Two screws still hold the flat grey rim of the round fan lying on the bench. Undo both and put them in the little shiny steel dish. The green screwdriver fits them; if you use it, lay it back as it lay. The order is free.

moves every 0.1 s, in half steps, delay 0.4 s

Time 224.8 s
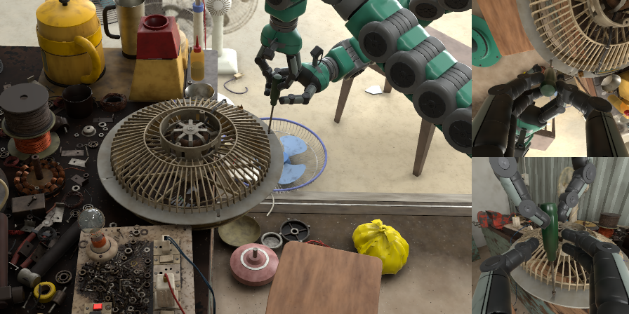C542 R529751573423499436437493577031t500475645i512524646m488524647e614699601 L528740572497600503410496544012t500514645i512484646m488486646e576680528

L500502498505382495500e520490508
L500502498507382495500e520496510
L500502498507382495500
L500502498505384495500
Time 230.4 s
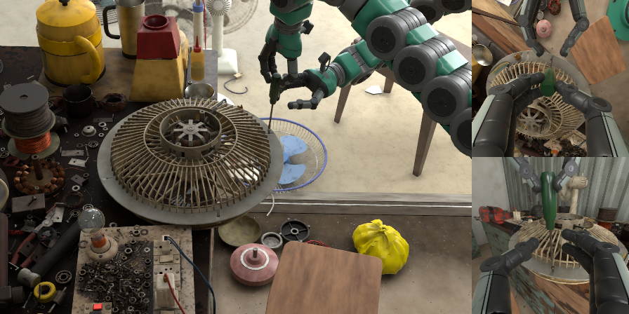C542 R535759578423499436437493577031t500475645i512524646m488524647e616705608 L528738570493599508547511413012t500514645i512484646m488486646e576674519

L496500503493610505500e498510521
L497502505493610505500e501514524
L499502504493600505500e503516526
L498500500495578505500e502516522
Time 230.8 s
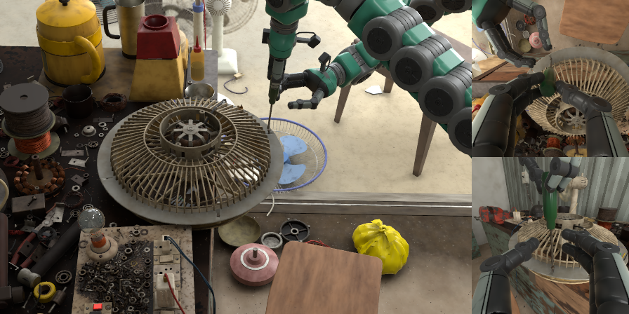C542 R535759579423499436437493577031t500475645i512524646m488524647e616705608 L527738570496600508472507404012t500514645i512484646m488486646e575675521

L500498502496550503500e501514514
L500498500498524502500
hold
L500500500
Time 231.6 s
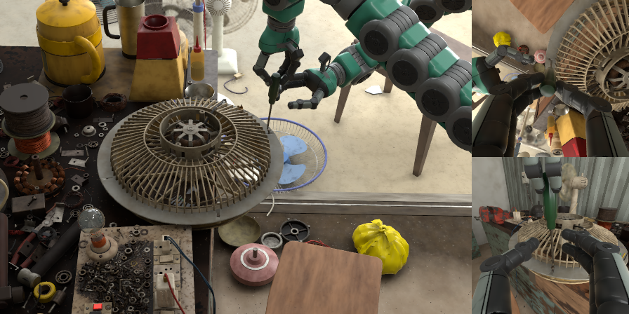C542 R535759579423499436437493577031t500475645i512524646m488524647e616705608 L527738571497600506412500453012t500514645i512484646m488486646e575678526

L507502503498520500500
L504504501
hold
hold
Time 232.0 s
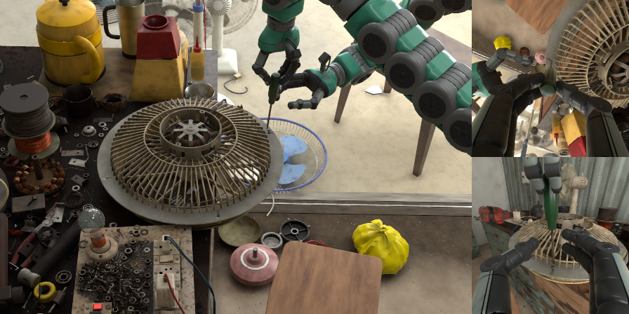C542 R535759579423499436437493577031t500475645i512524646m488524647e616705608 L527738571498600506406500465012t500514645i512484646m488486646e575680528

hold
hold
hold
hold
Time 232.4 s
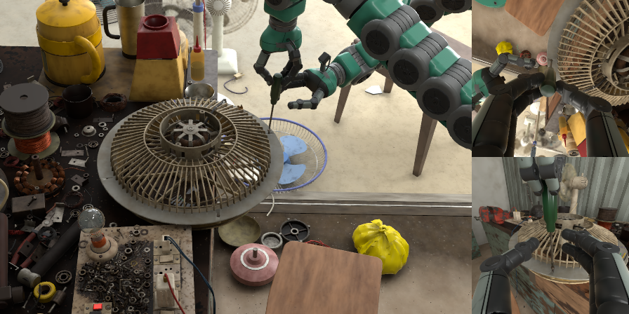C542 R535759579423499436437493577031t500475645i512524646m488524647e616705608 L528739572498600505405499468012t500514645i512484646m488486646e576679528

hold
L500502502
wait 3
L502500500500498500500m500522489
hold
L502500500500502500500
L500498500500506500500
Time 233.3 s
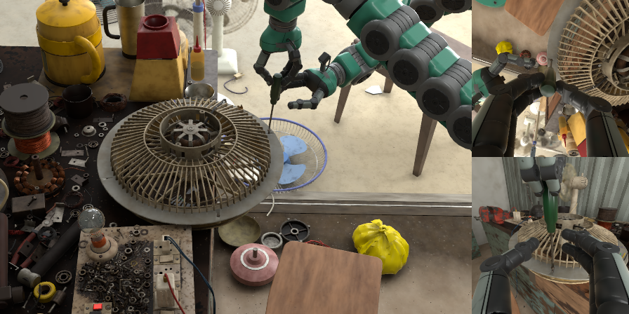C542 R535759579423499436437493577031t500475645i512524646m488524647e616705608 L528739572498600505405499468012t500514645i512484646m488486646e576679528

L502498500500502500500
hold
hold
L500500500
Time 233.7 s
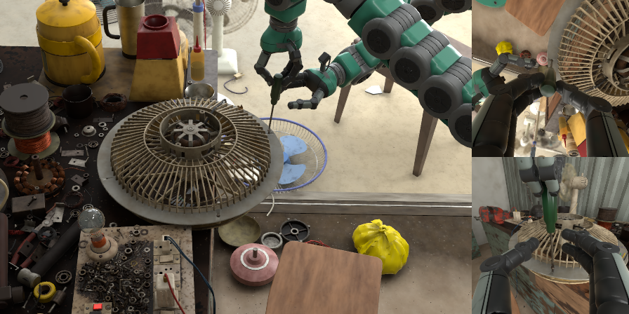C542 R535759579423499436437493577031t500475645i512524646m488524647e616705608 L528739572498600505405499469012t500514645i512485646m488486646e576679528

hold
hold
L500500500500496500500
L498500500
L498500500500502500500
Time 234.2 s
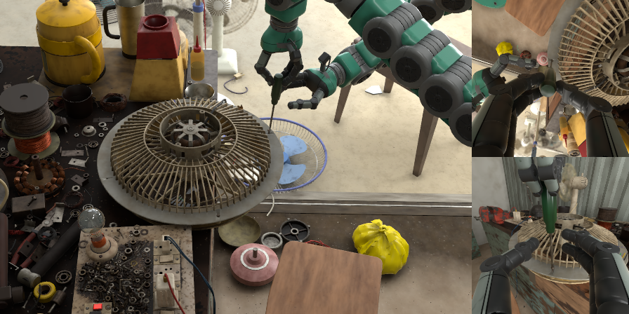C542 R535759579423499436437493577031t500475645i512524646m488524647e616705608 L528739572498600505405499469012t500514645i512485646m488486646e577678528

L498500498500506500500
L498500498500502500500
L496500501500496500500
hold
L498502500500500500500
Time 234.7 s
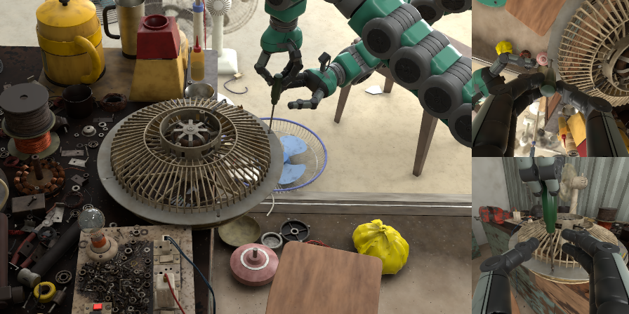C542 R535759579423499436437493577031t500475645i512524646m488524647e616705608 L528739572498600505405499468012t500514645i512485646m488486646e576679528

L500502498
hold
hold
hold
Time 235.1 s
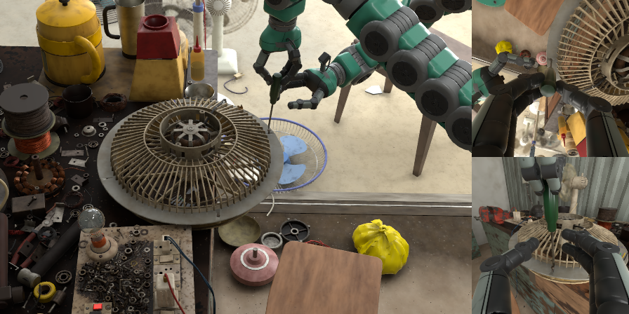C542 R535759579423499436437493577031t500475645i512524646m488524647e616705608 L527739572497600505405499467012t500514645i512485646m488486646e576680528

L502500500
L504500499
hold
L500500500
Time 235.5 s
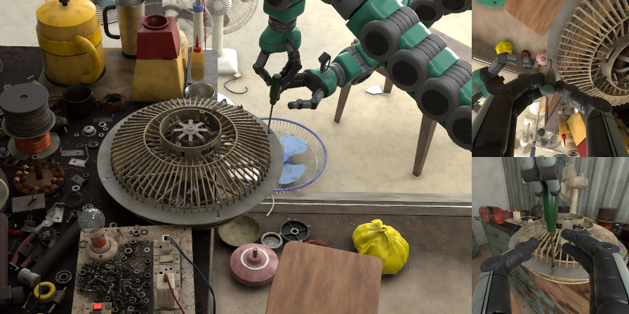C542 R535759579423499436437493577031t500475645i512524646m488524647e616705608 L527739572498600505405499468012t500514645i512485646m488486646e576680528

hold
hold
hold
L500498500
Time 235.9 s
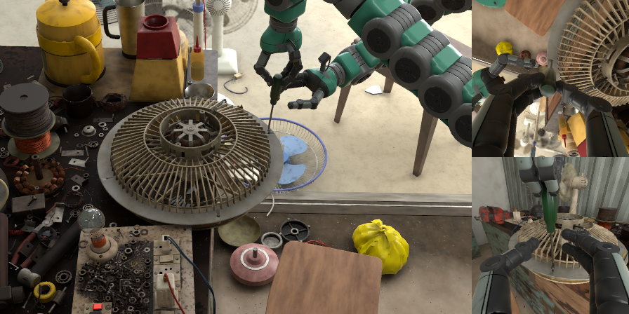C542 R535759579423499436437493577031t500475645i512524646m488524647e616705608 L528739571497600505405499468012t500514645i512485646m488486646e576678528

hold
L500498500
hold
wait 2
L500500500
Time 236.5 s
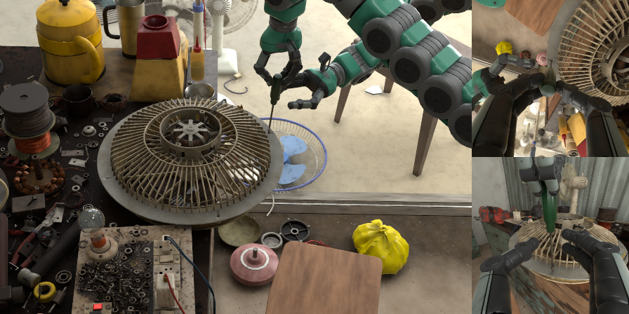C542 R535759579423499436437493577031t500475645i512524646m488524647e616705608 L528739571498600505405499468012t500514645i512485646m488486646e576678528

hold
L500502500
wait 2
L502500502500506500500
L504500501500508500500
L504500501500502500500
L504500499500494500500
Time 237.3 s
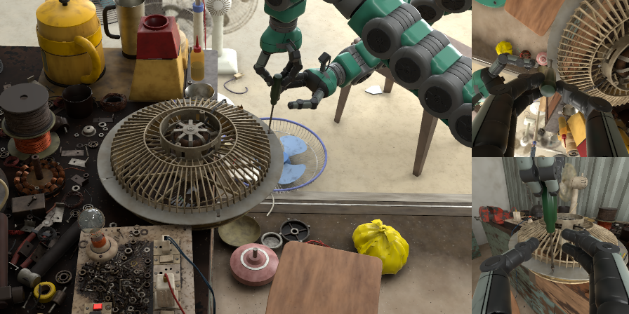C542 R535759579423499436437493577031t500475645i512524646m488524647e616705608 L528739571498600505405499468012t500514645i512485646m488486646e576678527

L504500499500498500500
L504500499500506500500
L502500502500504500500
L502500502500498500500t500476488i500523489
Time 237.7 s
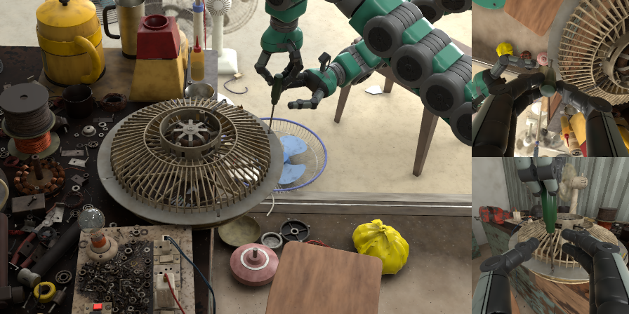C542 R535759579423499436437493577031t500475645i512524646m488524647e616705608 L528739572497600505405499469012t500514645i512485646m488486646e577677527

hold
hold
L498500500
hold
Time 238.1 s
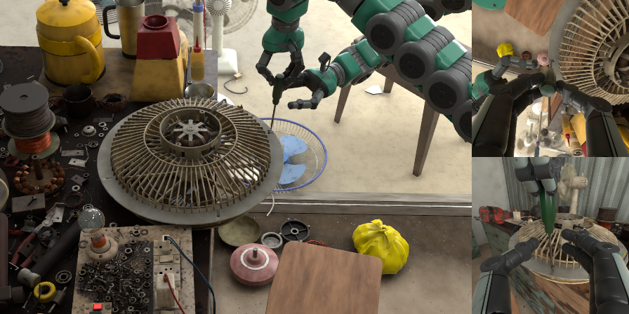C542 R535759579423499436437493577031t500475645i512524646m488524647e616705608 L529739572497600505405499470012t500514645i512485646m488486646e578675527

hold
hold
L502496498
L503494495502500502500
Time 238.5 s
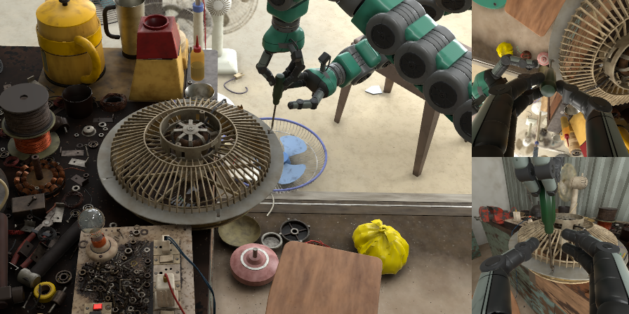C542 R535759579423499436437493577031t500475645i512524646m488524647e616705608 L529739572497600505405499470012t500514645i512485646m488486646e578676527

L503496495505500503500
L503498493503498504500
L499498494
L497500496500500502500
hold
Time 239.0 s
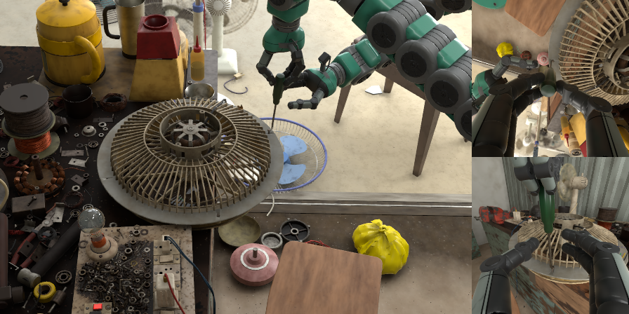C542 R535759579423499436436493577031t500475645i512524646m488524647e616705608 L529739571497600506405499470012t500514645i512485646m488486646e579672525

hold
hold
L498502500
hold
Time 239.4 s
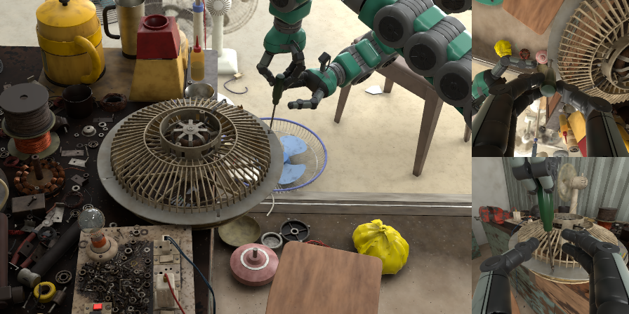C542 R535759579423499436437493577031t500475645i512524646m488524647e616705608 L529739570495600507405497469012t500514645i512485646m488486646e580669524

L498502500
hold
hold
hold
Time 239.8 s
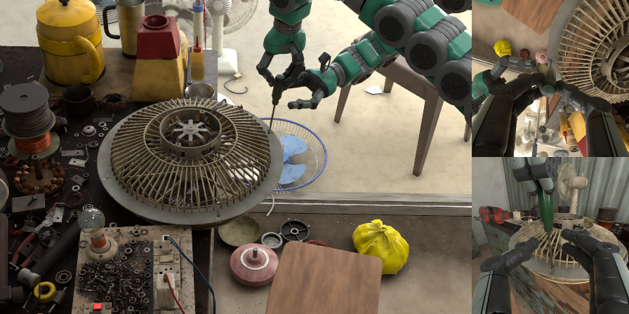C542 R535759579423499436437493577031t500475645i512524646m488524647e616705608 L529739570495600507405497469012t500514645i512485646m488486646e580670524

hold
L498500500
hold
hold
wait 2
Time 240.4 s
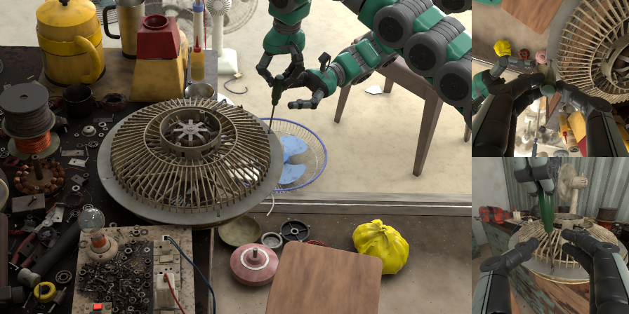C542 R535759579423499436437493577031t500475645i512524646m488524647e616705608 L529739571495600507405497469012t500514645i512485646m488486646e580670524

L500500500
L500502500
hold
L500502498
hold
L500502500
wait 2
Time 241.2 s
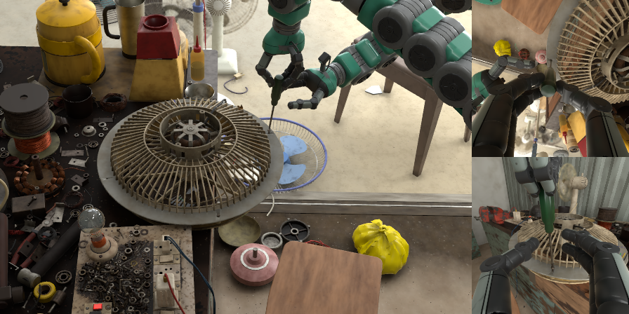C542 R535759579423499436437493577031t500475645i512524646m488524647e616705608 L528739570495600507405497469012t500514645i512485646m488486646e580670524

L502502500500502500500
L504502499500504500500
L504502501500500500500
L504502501500494500500
L504502501500498500500
